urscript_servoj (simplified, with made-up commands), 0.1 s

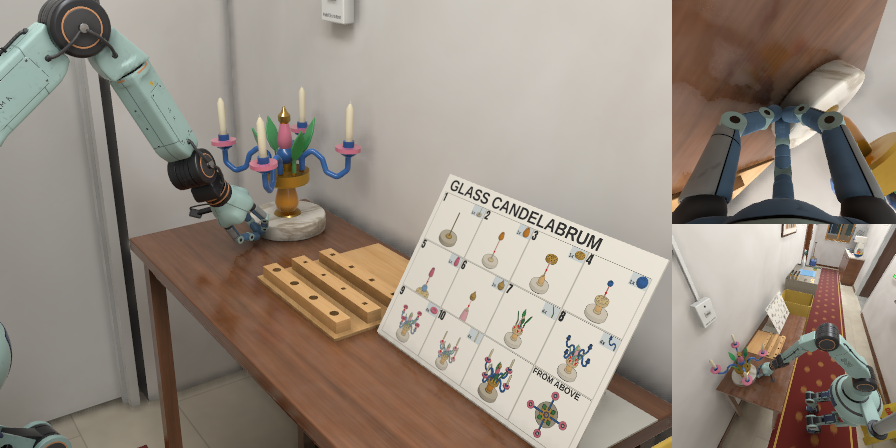R joints 11 33 109 -40 -19 28, 598 -74 26, 67 6 -74, 74 6 67, 1, tips 0 -11 146, 7 2 143, -7 2 143. Torso joints 175. Base. Camera -361 -1297 669, 65 66 -38, 71 -70 -1
servoj([0.1868, 0.5787, 1.9107, -0.6894, -0.3294, 0.4836])
rq_move(253)
set_thumb([0.000, -0.011, 0.146])
set_index([0.007, 0.002, 0.143])
set_middle([-0.007, 0.002, 0.143])
set_torso([0.175])
set_base([0.000, 0.000, 0.0000])

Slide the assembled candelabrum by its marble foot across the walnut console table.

servoj([0.1995, 0.5433, 1.9802, -0.6530, -0.3645, 0.4347])
rq_move(251)
set_thumb([0.000, -0.010, 0.145])
set_index([0.006, 0.007, 0.144])
set_middle([-0.005, 0.007, 0.144])
set_base([0.000, 0.000, -0.0001])
